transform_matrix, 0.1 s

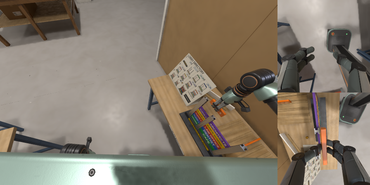R 402 -430 394, 0 -1 -100, -31 95 -1, 6, tips 0 -11 145, 12 12 146, -12 12 146. L 154 257 240, 0 3 -100, -4 -100 -3, 49, tips 0 34 146, 12 -32 146, -12 -32 146. Base. Camera 126 9 942, 55 1 -83, 2 -100 0
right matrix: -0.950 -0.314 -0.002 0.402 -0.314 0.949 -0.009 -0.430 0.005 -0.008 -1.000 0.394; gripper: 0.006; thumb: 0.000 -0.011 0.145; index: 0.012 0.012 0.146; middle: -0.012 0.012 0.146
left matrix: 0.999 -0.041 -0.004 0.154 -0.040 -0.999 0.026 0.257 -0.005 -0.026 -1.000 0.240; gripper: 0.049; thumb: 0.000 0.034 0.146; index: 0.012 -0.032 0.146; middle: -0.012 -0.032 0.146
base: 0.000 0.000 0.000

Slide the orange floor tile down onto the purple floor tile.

right matrix: -0.949 -0.314 0.000 0.400 -0.314 0.949 -0.004 -0.434 0.001 -0.004 -1.000 0.393; gripper: 0.000; thumb: 0.000 0.012 0.133; index: 0.012 -0.007 0.137; middle: -0.012 -0.008 0.137
left matrix: 0.999 -0.041 -0.002 0.152 -0.040 -0.999 0.031 0.253 -0.003 -0.031 -1.000 0.241; gripper: 0.050; index: 0.012 -0.033 0.147; middle: -0.012 -0.033 0.147
base: 0.000 0.001 0.000
